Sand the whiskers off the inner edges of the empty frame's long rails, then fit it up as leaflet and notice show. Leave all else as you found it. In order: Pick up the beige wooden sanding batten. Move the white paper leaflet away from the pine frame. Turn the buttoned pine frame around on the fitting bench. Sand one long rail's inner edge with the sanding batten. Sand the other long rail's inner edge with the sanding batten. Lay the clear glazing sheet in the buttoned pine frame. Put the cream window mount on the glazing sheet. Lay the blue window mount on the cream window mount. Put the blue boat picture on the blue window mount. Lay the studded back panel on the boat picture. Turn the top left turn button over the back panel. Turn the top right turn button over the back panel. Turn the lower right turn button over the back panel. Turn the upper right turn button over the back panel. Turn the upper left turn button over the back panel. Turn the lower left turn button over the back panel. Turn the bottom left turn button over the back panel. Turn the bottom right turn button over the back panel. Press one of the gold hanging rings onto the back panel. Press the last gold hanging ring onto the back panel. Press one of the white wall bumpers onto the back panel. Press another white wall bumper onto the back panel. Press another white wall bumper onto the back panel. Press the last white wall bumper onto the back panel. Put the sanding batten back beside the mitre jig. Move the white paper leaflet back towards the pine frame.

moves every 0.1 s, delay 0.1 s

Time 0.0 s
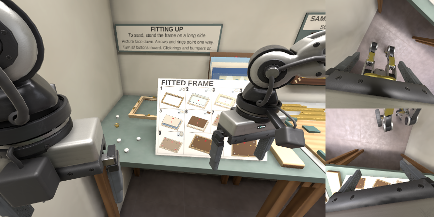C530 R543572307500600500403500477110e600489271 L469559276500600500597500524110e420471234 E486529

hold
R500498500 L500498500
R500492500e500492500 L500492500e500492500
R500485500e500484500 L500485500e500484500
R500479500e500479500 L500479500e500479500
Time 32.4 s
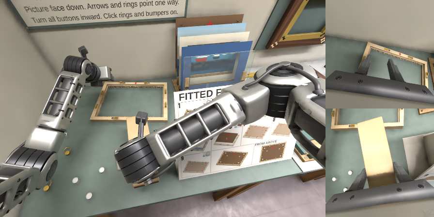C550 R484612295489589544597500523071e555548297 L437610381499577564599493510046e426588278 E505550

L483519486472503502500
L474515474469510498500
L474512471468513496500
L479508475473512497500
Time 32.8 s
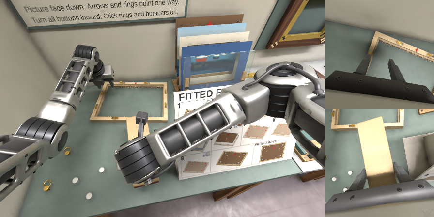C550 R484612295489589544597500523071e555548297 L432619378494595530599502511050e429577291 E505550

L485505482481508498500
L493502490490504499500
L498500496
hold
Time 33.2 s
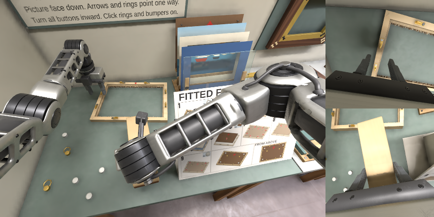C550 R484612295489589544597500523071e555548297 L425621370500600501600500498050e428566298 E505550

hold
L500503501
L500508501500500500496
L500513501
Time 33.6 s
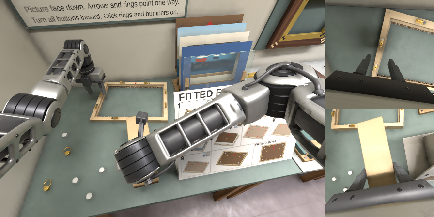C550 R484612295489589544597500523071e555548297 L425622370500600501600500498050e428566298 E505550

L500517501501500500497
L500520500
L499520500
L499516501
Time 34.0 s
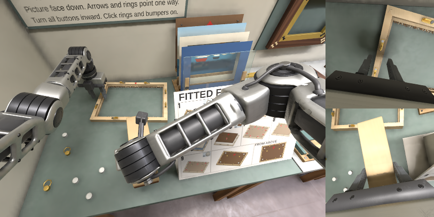C550 R484612295489589544597500523071e555548297 L425629370500600501600500498043e430567298 E505550

L500511501
hold
L500501500
hold
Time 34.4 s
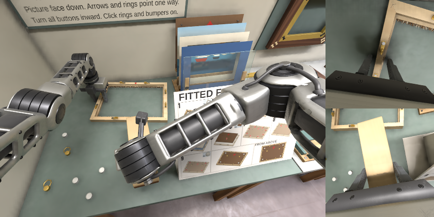C550 R484612295489589544597500523071e555548297 L425634371500600501600500498043e431565299 E505550

L500500500500500500460
L500500500500500500460
L500500500500500500462
hold
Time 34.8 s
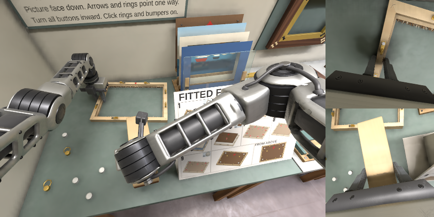C550 R484612295489589544597500523071e555548297 L425634371500600501600500498021e431565299 E505550

L500499500
L500497500
L500493500501500500500
L500486500503500500500
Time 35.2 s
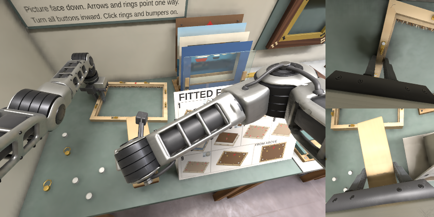C550 R484612295489589544597500523071e555548297 L425633371499600502600501498021e431565299 E505550

L501481500505500499500
L501482499504500498500
L500487499503500498500
hold
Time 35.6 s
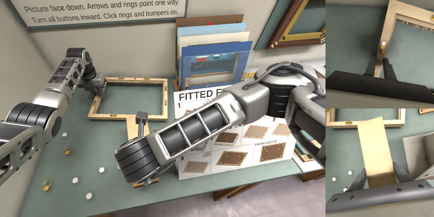C550 R484612295489589544597500523071e555548297 L425626371500600507600501498021e428571295 E505550

L500498500
hold
hold
R501502490500496500500 L501494498505499499500
R502504481500492500500 L502488496510499498500
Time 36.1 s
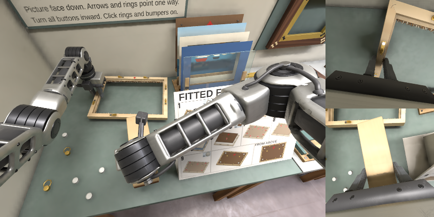C550 R484612295489589544597500523071e555548297 L425625371500600509600501498021e426574292 E505550

R503502480500491500500 L502482492515500498500
R503498484500491500500 L503477491519500499500
R502497489500493500500 L504474489523500499500
R501498495 L505471486526500499500
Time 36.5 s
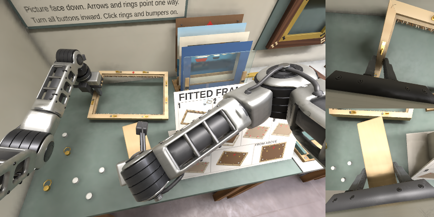C550 R485613287484589542594500535071e556548297 L426619368500596529600500499021e421583282 E505550

L505471482528499499500
L506473479529499499500
L506476477530500499500
L507478474529500500500
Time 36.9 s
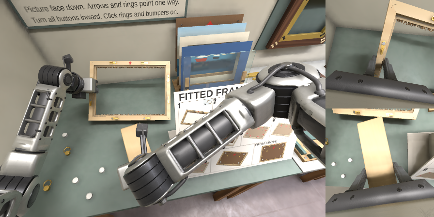C550 R485612286483589542593500537071e556548297 L428606359500572569600500500021e416596253 E505550

L507481472529499500500
L507485472528499499500
L506491472527500499500
L506495471526500500500
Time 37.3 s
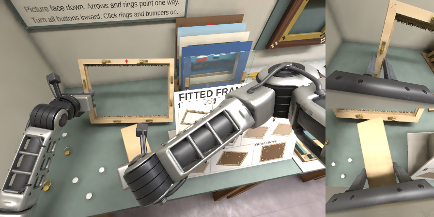C550 R485612286483589542593500537071e556548297 L430599347499537593600500501021e423600225 E505550

L506499472524499500500
L506502477520499500500
L504506483515500499500
L502509490509500499500
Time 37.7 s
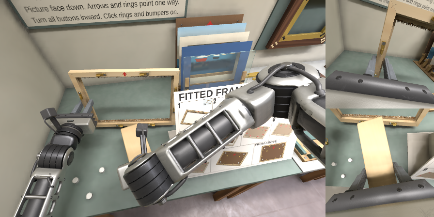C550 R485612286483589542593500537071e556548297 L432600336498506600600500502021e434599208 E505550

L501509495505500499500
L501507498
L500505499501500499500
hold
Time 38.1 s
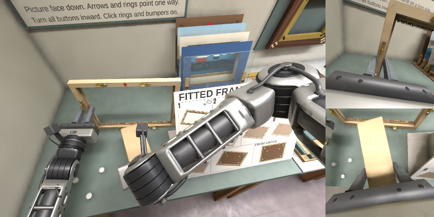C550 R485612286483589542593500537071e556548297 L433603334498500600600500502021e436598207 E505550

hold
hold
R500503506501505500500
R501506514501511500500
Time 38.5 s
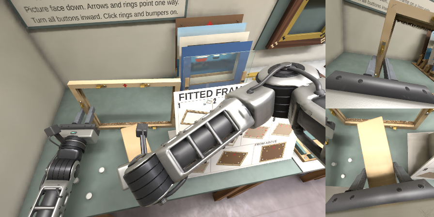C550 R485612287483589542593500536071e556548297 L433603334498499600600500502021e436598207 E505550

R501511524500519500500
R501516532500525500500
R501518536500529500500e489512496
R502518536500529500500
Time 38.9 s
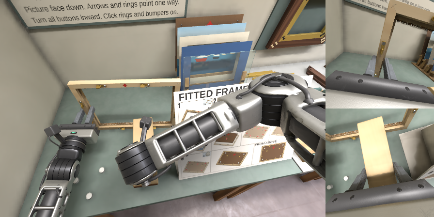C550 R485618298497589545600500506071e554553296 L433603334498499600600500502021e436598207 E505550

R504516532501524501500
R507514525501518501500
R512510519500510501500
R514507514500504501500
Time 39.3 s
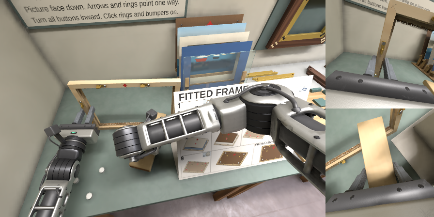C550 R489626311512589543596501473071e552558294 L433603334498499600600500502021e436598207 E505550

R513505510
R508503504501501500500
R501501489
R495501476499501500500
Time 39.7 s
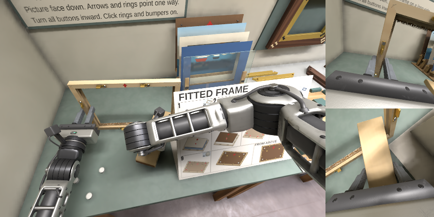C550 R492627312512589544596502471071e555558294 L433603334499499600600500501021e435598207 E505550

R493500474
R495500484
R504500514
R511501539
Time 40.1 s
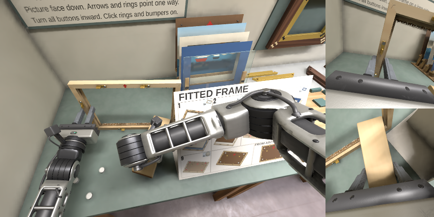C550 R490627306512589544596501471071e552560293 L433603334499499600600499501021e435598207 E505550

R512500540
R507500521
R497500488
R489500462500501500500e489505498
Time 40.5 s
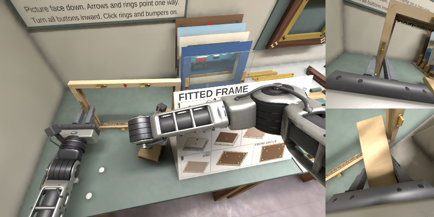C550 R493627318512589543596501471071e556558294 L433603334498499600600499502021e436598207 E505550

R488499460
R494499479
R504500514499500500500
R512500540
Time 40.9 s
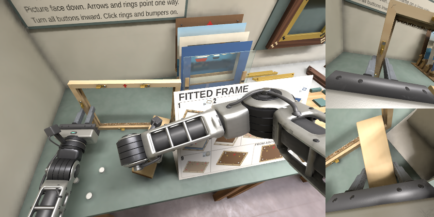C550 R490627305511590543596501471071e552560293 L433603334499499600600499501021e436598207 E505550

R512499540
R507500520
R497500487
R489500462
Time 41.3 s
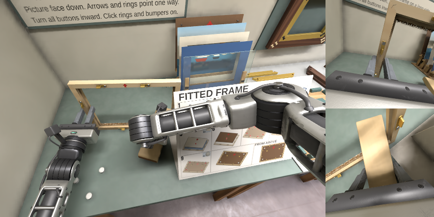C550 R494627318511590543596501471071e557557294 L433603334498499600600499501021e436598207 E505550

R488499460
R493499480
R504500514499500500500
R512500539
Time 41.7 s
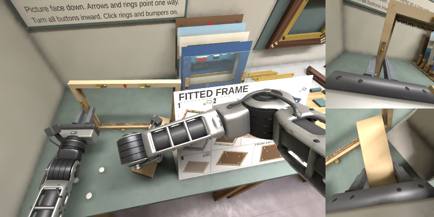C550 R490627306511590542596501471071e553560293 L433603334499499600600499501021e436598207 E505550

R512499539
R506500521
R496500488e496499500
R489500461e489505498
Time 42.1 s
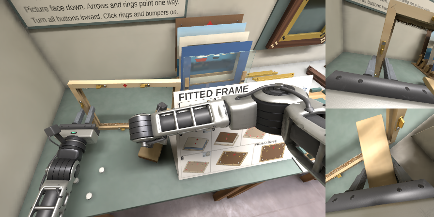C550 R494627318511590542596501471071e557558294 L433603334498499600600499502021e436598207 E505550

R488499460e488507497
R494499480
R503500514499500500500
R511500540
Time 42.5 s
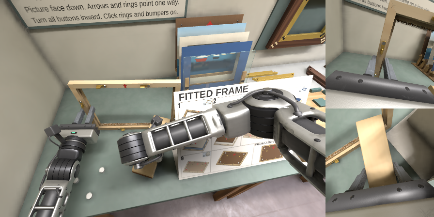C550 R491628308511590541596501471071e554559294 L433603334498499600600499501021e436598207 E505550

R512499540
R507500520
R496500487
R488500461
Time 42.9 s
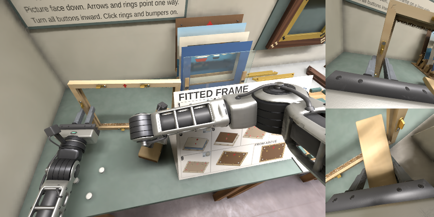C550 R493627316511591541596501471071e556558294 L433603334499499600600499501021e435598207 E505550

R488500460
R494499480
R504499514499500500500
R511500539e512489505
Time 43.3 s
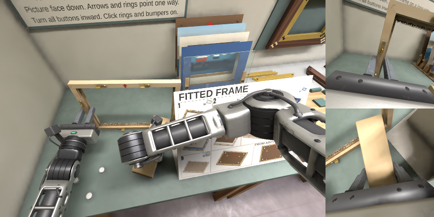C550 R490627306511591541596501471071e553560293 L433603334498499600600499502021e436598207 E505550

R512500540e511488505
R506500521
R496500487
R488500460
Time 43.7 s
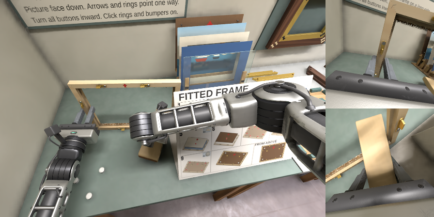C550 R494627318511591541596501471071e557557295 L433603334498499600600499502021e436598207 E505550

R488500460
R494499480
R504500514499500501500
R511500540
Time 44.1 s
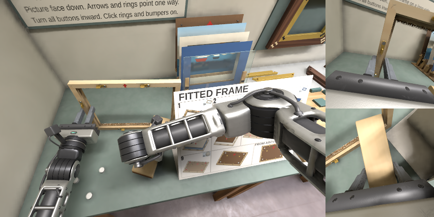C550 R490627305511591540596501471071e553560293 L433603334498499600600499502021e436598207 E505550

R512500540
R507500521
R497500487
R489500461
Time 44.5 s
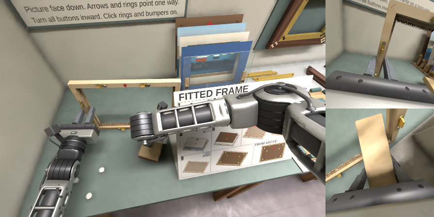C550 R494627318510591540596502471071e557557294 L433603334498499600600499502021e436598207 E505550

R488499460
R493499480
R503500514499500500500
R511500539e511489505
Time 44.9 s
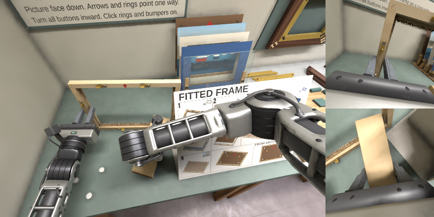C550 R490627306510591540596502471071e554560293 L433603334499499600600499501021e436598207 E505550

R512499538e511488505
R506500523
R494500509
R482500502500498500500
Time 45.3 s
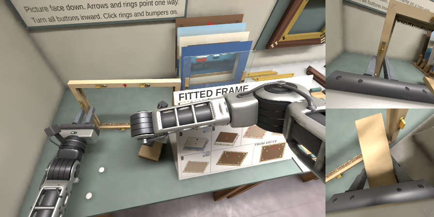C550 R494627319511591539596501471071e557557295 L433603334498499600600499502021e436598207 E505550

R472500499500493499500
R468500498500489499500
R464501496500481499500
R462501496500472499500
